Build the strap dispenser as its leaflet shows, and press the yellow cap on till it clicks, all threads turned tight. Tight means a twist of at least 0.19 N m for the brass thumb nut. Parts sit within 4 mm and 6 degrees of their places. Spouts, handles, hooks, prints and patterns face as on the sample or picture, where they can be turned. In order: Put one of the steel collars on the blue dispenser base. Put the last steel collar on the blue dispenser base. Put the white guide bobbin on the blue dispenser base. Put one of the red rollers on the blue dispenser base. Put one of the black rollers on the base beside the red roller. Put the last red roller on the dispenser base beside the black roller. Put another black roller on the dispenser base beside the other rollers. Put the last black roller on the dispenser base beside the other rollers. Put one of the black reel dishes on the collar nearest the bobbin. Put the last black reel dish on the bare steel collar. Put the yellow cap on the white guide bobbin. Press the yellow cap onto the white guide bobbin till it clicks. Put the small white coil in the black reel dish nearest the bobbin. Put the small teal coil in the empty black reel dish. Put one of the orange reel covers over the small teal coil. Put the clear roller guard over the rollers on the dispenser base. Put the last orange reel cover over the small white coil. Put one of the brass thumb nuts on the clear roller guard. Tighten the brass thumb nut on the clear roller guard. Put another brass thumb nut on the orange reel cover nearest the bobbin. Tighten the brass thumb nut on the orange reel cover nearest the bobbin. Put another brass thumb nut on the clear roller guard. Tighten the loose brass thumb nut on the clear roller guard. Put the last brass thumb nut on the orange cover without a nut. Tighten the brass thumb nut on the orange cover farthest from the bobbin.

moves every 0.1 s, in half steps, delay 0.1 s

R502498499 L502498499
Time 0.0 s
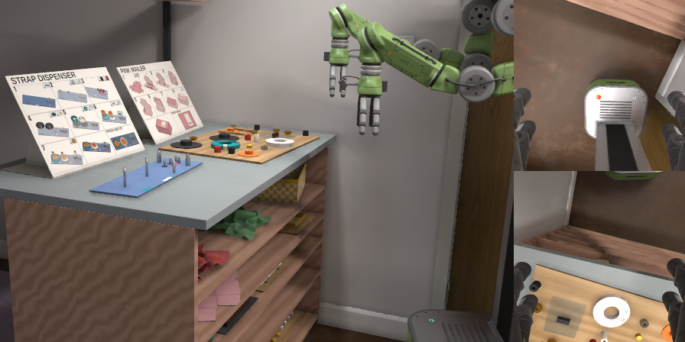C514 R568562791500600500490500400126t518426647i518574647m482574647r482426647e638527775 L578576694500600500510500599126t518574647i518426647m482426647r482574647e648541674

R499500498500500504500t500506500i500494500m500494500r500506500 L479496504503500508500
R492504498502500511500t500512500i500489500m500489500r500511500 L442492509507498522500
R487508499501500516500t500511500i500489500m500489500r500511500e499518498 L420486497508494531500e466532503
R483512499501500521500t500509499i500490499m500490499r500510499 L416482473507486533500
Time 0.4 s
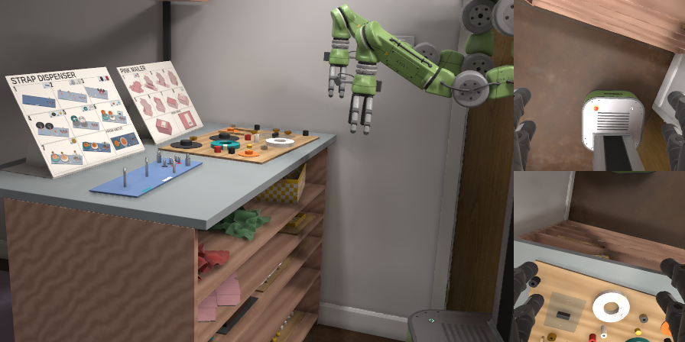C514 R565563791494600501490500400110t518437647i518563647m482563647r482437647e639531775 L567575695487599504508497600126t518574647i518426647m482426647r482574647e643546675

R482512497501500523500t500506500i500489500m500489500r500511500 L423480450506482532500
R483510496503500524500t500505500i500489500m500489500r500511500 L429476434505480530500
R483510496502500522500t500505500i500488500m500488500r500512500 L438474425504480528500
R483512496502500522500t500507500i500489500m500489500r500511500e504524500 L446474418503478527500e489510479
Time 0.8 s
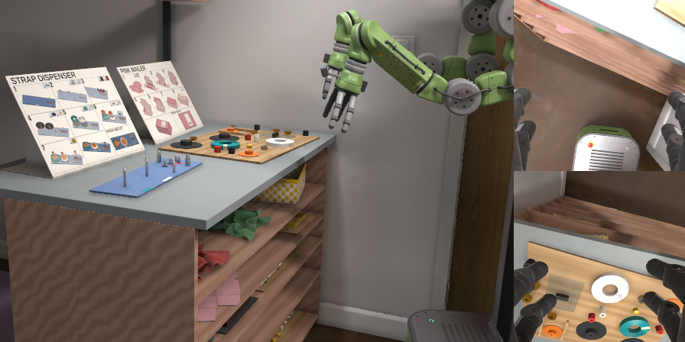C514 R560566791477597502490500400089t518445647i518550647m482550647r482450647e642541774 L550570683466594505495493600126t518574647i518426647m482426647r482574647e637551672

R485508498501500521500t500508500i500489500m500489500r500511500 L465480411500478519500
R490506499501500516500t500508500i500488500m500488500r500512500 L488488403499476510500
Rt500509500i500488500m500488500r500512500e492542503 L502492399499476503500
R500500500499500503500t500509500i500488500m500488500r500512500 L509494399500476500500
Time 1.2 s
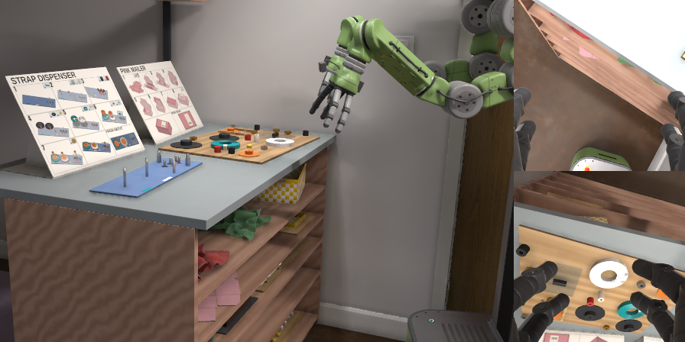C514 R557568791466594503490500400065t518455647i518536647m482536647r482464647e644546774 L545567662458591499478491597126t518574647i518426647m482426647r482574647e636552666

Rt500509500i500490500m500490500r500510500 L515494400498476501500
Rt500511500i500495500m500495500r500505500e494514502 L520494402498476501500
Rt500512500i500496500m500496500r500504500 L525492401498474501500
Rt500501499i500497499m500497499r500503499 L529492404497474499500
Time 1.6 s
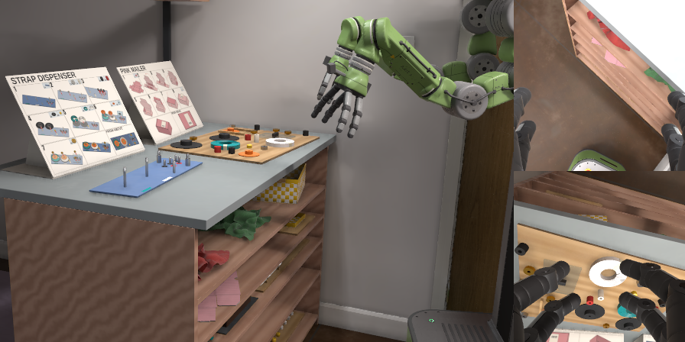C514 R557568791466594503490500400043t518468647i518527647m482527647r482473647e643548774 L548566640458590491461491592126t518574647i518426647m482426647r482574647e637551661

Rt500510498i500482495m500482495r500518495 L533494406499476498500
Rt500504500i500499500m500499500r500501500 L536496408500476500500
L542494409500476500500
Rt500500501i500508502m500508502r500492502 L545494410499476498500
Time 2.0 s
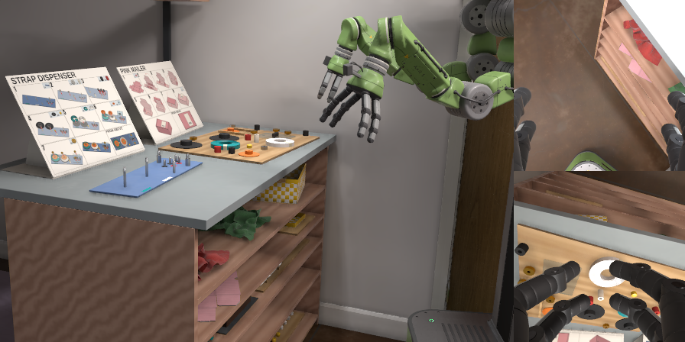C514 R557568791466594503490500400032t518474646i518522646m482522646r482478646e643548774 L556565619461591484445491583126t518574647i518426647m482426647r482574647e639551655

L548494412497476499500
L552494415498476501500
L557494419498476501500
L561494421499474498500
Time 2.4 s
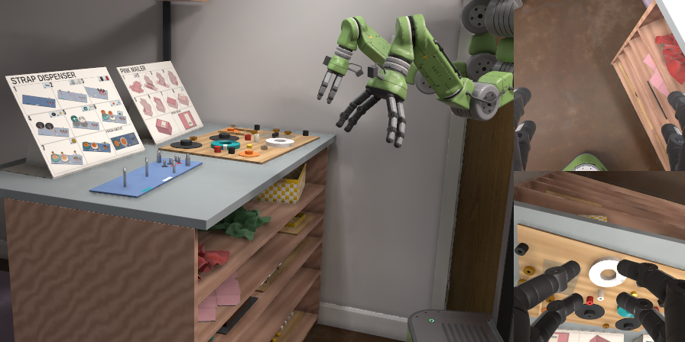C514 R557568791466594503490500400035t518474647i518525646m482525646r482475646e643548774 L566564599464590477431491571126t518574647i518426647m482426647r482574647e641550650

L547496444499482498500
L521498477
L505498497
hold
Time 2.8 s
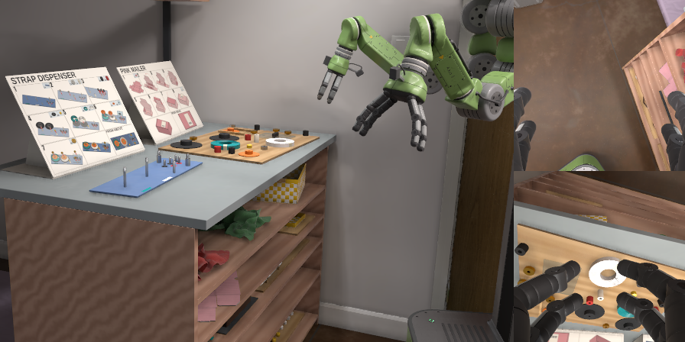C514 R557568791466594503490500400035t518474647i518525647m482525647r482475646e643548774 L572564591467591474425492566126t518574647i518426647m482426647r482574647e643550648

L501498502500498500500
L501498502
hold
R506498501
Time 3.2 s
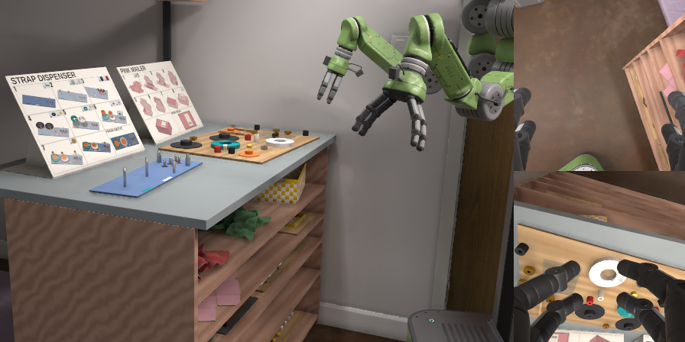C514 R557568791466594503490500400035t518474647i518525647m482525647r482475647e643548774 L572564591467591474425492565126t518574647i518426647m482426647r482574647e642550648

hold
hold
hold
R503504501e496512500 L503504501
R503518501e496526500 L503518501
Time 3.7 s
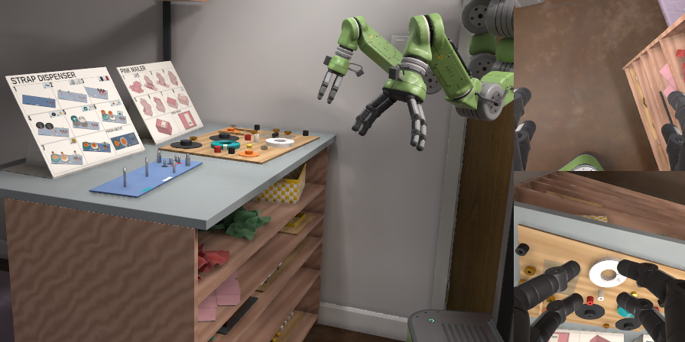C514 R557568791466594503490500400035t518474647i518525647m482525647r482475647e643549774 L572564591467591474425492565126t518574647i518426647m482426647r482574647e642550648

R501534502e498536501 L503534501e501534502
R501544502e497546499 L501544502e501544502
R503550501e500552500 L501550502e500552500
R503548501e500548500 L503546501e500550500
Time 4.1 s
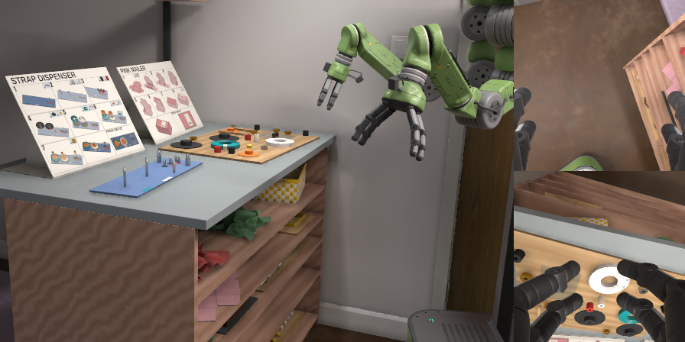C514 R558576791466594503490500400035t518474647i518525647m482525647r482475647e643559774 L572573591467591474425492565126t518574647i518426647m482426647r482574647e642560648

R503540501e497542499 L503538501e500542500
R503524501e497528499 L503526501e497528499
R501508502
hold
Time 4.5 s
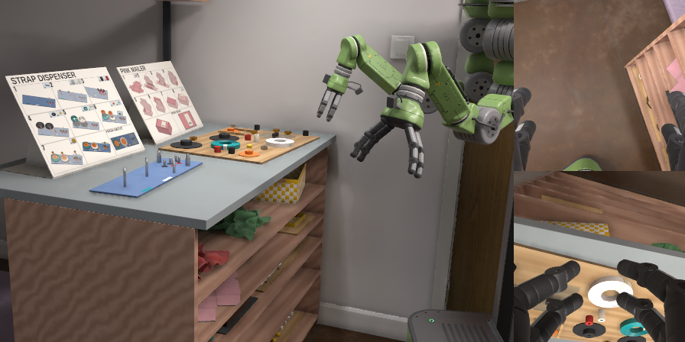C514 R558584791466594503490500400035t518474647i518525647m482525647r482475647e643565774 L572580591467591474425492565126t518574647i518426647m482426647r482574647e642566648

R503500501
hold
hold
B501500500
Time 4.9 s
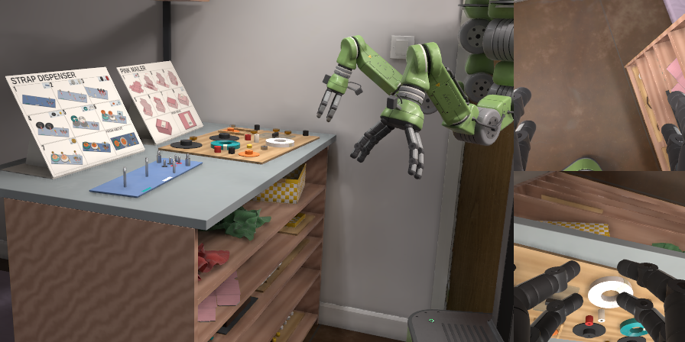C514 R558584791466594503490500400035t518474647i518525647m482525647r482475647e643565774 L572580591467591474425492565126t518574647i518426647m482426647r482574647e642566648

B505501498
B513503494
B522504490
B529505486
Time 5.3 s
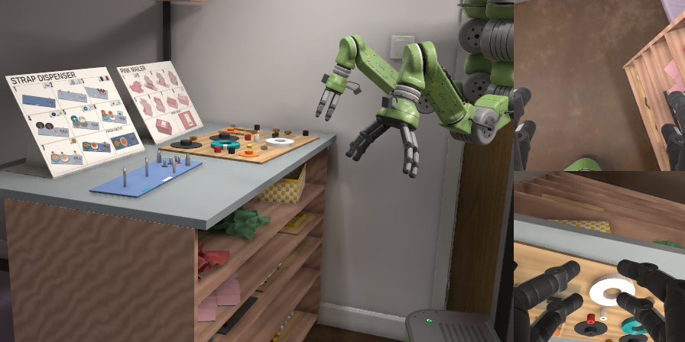C514 R555583793465594504489500401035t518474647i518525647m482525647r482475647e639565775 L566579593466591474426491566126t518574647i518426647m482426647r482574647e636566649

B536507484
B542508481
B547509479
B551509476
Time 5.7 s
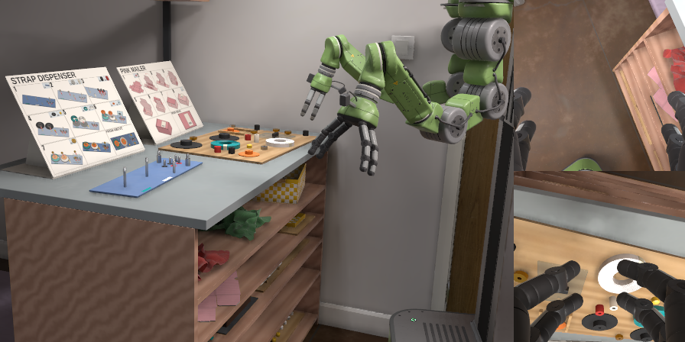C514 R540584799466594506483500401035t518474647i518525647m482525647r482475647e624565776 L540580599465591476430492571126t518574647i518426647m482426647r482574647e614566651

B554510475
B556510474
B557510474
B556510475
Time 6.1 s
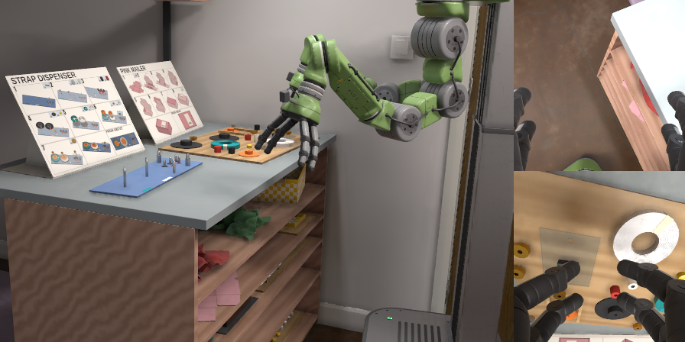C514 R522584809467594508475500403035t518474647i518525647m482525647r482475647e604565780 L506580610464591479435492576126t518574647i518426647m482426647r482574647e584566655

B554510476
B551509477
B547508478
B542507481
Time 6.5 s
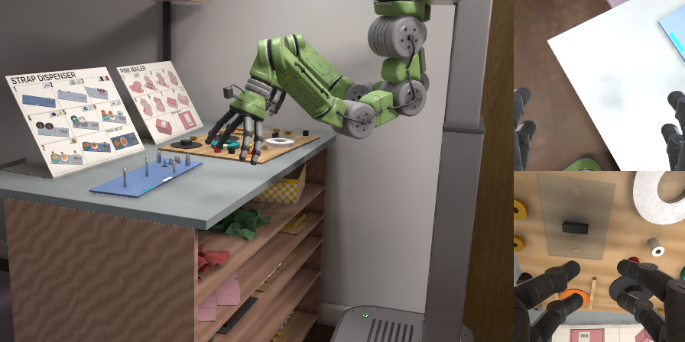C514 R506584819468594511468500405035t518474647i518525647m482525647r482475647e586565784 L476580622462591482441492580126t518574647i518426647m482426647r482574647e557566662

B535507484
B528506487
B521504490
B513502494
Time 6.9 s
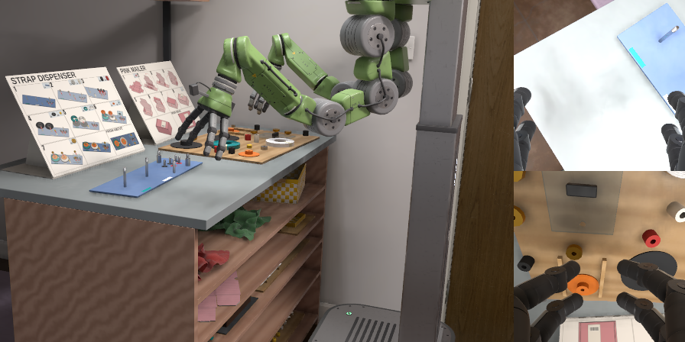C514 R497584826468594512464500407035t518474647i518525647m482525647r482475647e576565787 L459580630462591483444492583126t518574647i518426647m482426647r482574647e542566666

B505501498
hold
hold
hold
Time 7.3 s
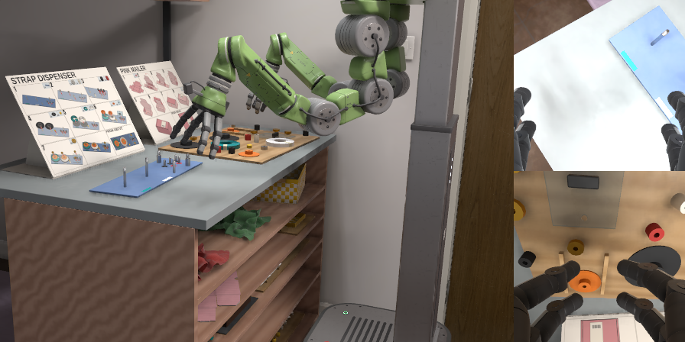C514 R497584827468594512464500407035t518474647i518525647m482525647r482475646e575565788 L458580630461591483445492583126t518574647i518426647m482426647r482574647e541566667

hold
hold
hold
hold
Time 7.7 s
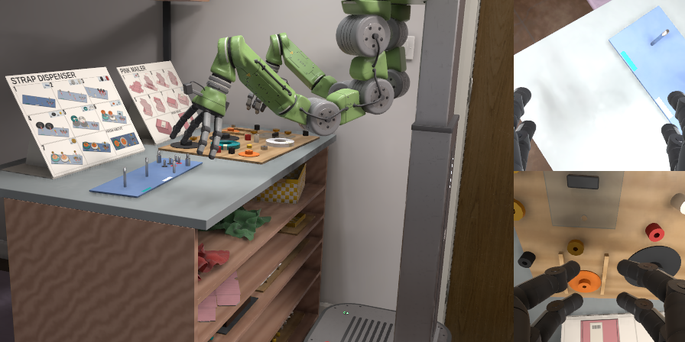C514 R496584827468594512464500407035t518474647i518525647m482525647r482475647e575565788 L457580631462591483445492583126t518574647i518426647m482426647r482574647e540566667

hold
R495502515500504500500
R481506533500508500500
R467514556500512500500
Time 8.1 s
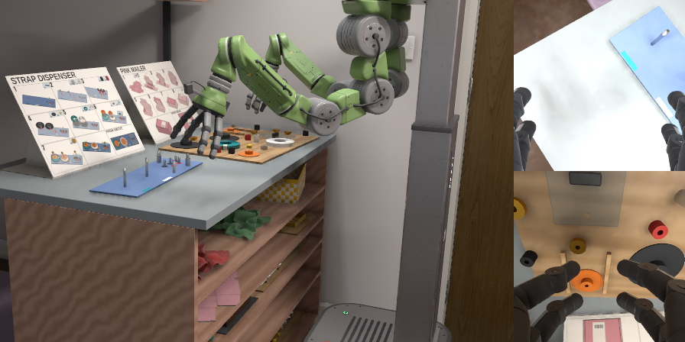C514 R495585830469594513461500408035t518474647i518525647m482525647r482475647e572564790 L458580630461591483445492583126t518574647i518426647m482426647r482574647e540566667

R458518576500516500500
R452518585501518502500
R450518589501518502500
R450518589501520502500
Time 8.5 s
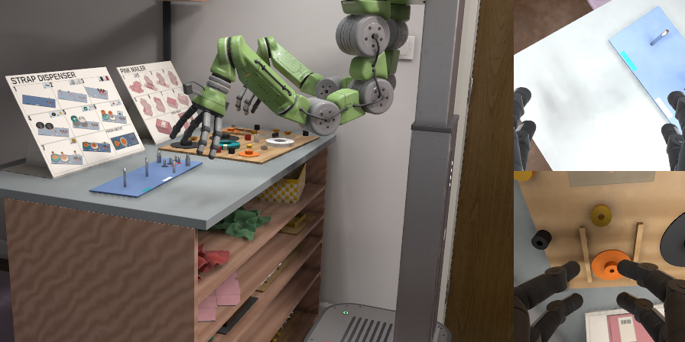C514 R484589848471594516450500413035t518474647i518525647m482525647r482475647e562561800 L457580631461591483445492583126t518574647i518426647m482426647r482574647e540566667

R452518588502520503500
R453518587502518503500
R454518581501518502500
R462518567501516502500
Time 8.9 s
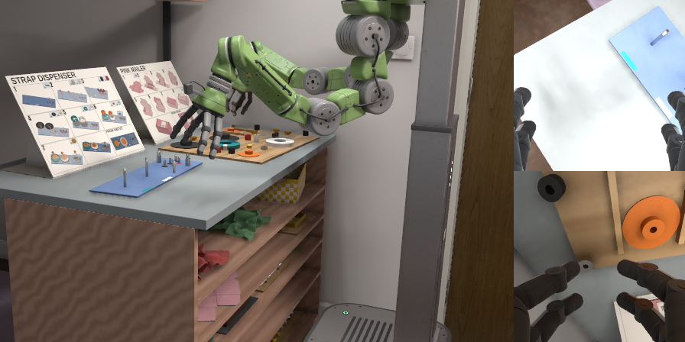C514 R474594867474594520438499421035t518474647i518525647m482525647r482475647e551552811 L457580631461591483445492583126t518574647i518426647m482426647r482574647e540566667

R473520550504512502500
R487524527
R498522508501502502500
R504514500
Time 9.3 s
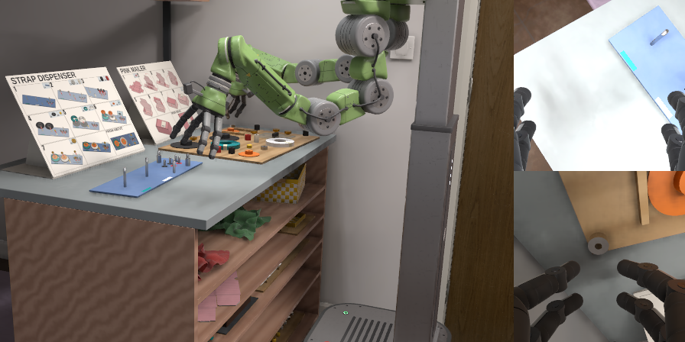C514 R470599874474594522434500425035t518474647i518525647m482525647r482475647e547549814 L457580631461591483445492583126t518574647i518426647m482426647r482574647e541566667

hold
hold
hold
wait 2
R503508498
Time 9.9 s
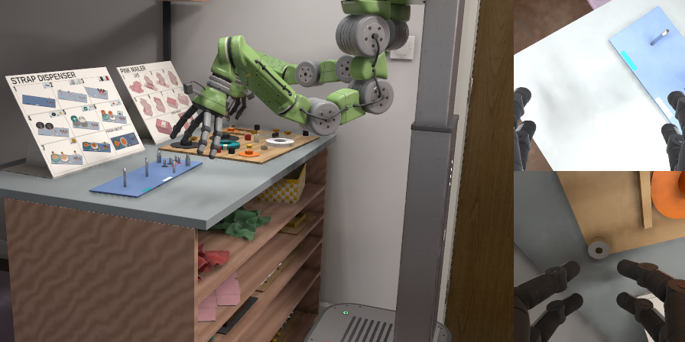C514 R470599874474594522434500425035t518474647i518525647m482525647r482475647e548549814 L457580631461591483445492583126t518574647i518426647m482426647r482574647e540566667

R503516498
R503522498
R503524498t500503500i500497500m500497500r500503500
R503522498t500505500i500495500m500495500r500505500
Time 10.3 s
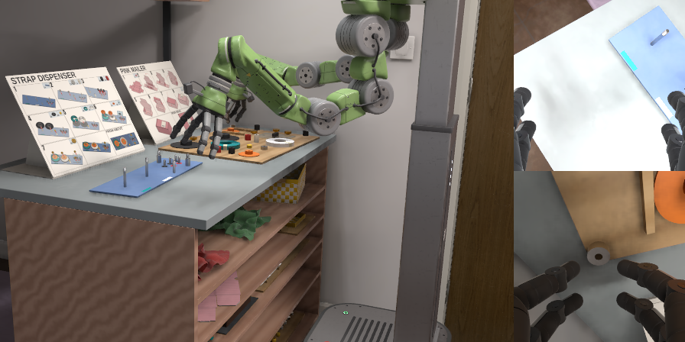C514 R470603874474594522434500425035t518474647i518525647m482525647r482475647e548551814 L457580631461591483445492583126t518574647i518426647m482426647r482574647e540566667

R503514501t500505500
R503506501t500505500i500495500m500495500r500505500
Rt500505500i500495500m500495500r500505500
Rt500505500m500495500r500505500
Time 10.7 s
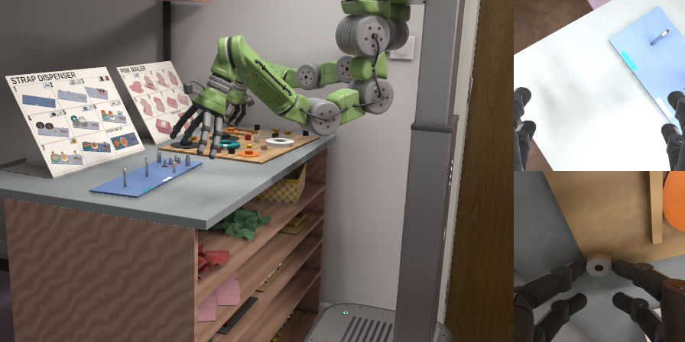C514 R470606874474594522434500425023t518481647i518520646m482520647r482480647e548552814 L457580631461591483445492583126t518574647i518426647m482426647r482574647e540566667

Rt500505500i500495500m500495500r500505500
Rt500500499i500500499m500495500r500505500
Rm500495500r500505500
Rm500495500r500505500
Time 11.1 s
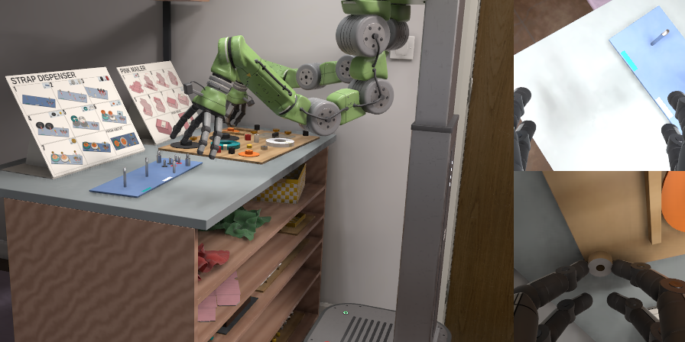C514 R470606874474594522434500425021t518483647i518520647m482514647r482486647e548552814 L457580631461591483445492583126t518574647i518426647m482426647r482574647e540566667

Ri500501500m500495500r500505500
Rt500499501m500495500r500505500
Ri500501501m500495500r500505500
Rt500502500i500498500m500496499r500504499
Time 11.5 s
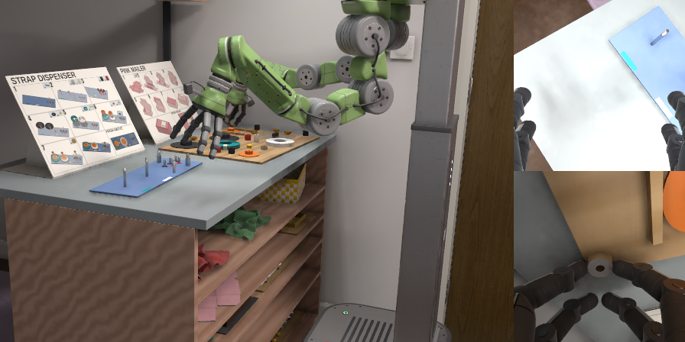C514 R470606874474594522434500425022t518482647i518520646m482508647r482492647e548552814 L457580631461591483445492583126t518574647i518426647m482426647r482574647e540566667

Rt500510496i500488496m500488494r500512494
Rt500516494i500479492m500480489r500520489
Rt500516494i500477491m500478488r500522488
Rt500510496i500485495m500485493r500515493
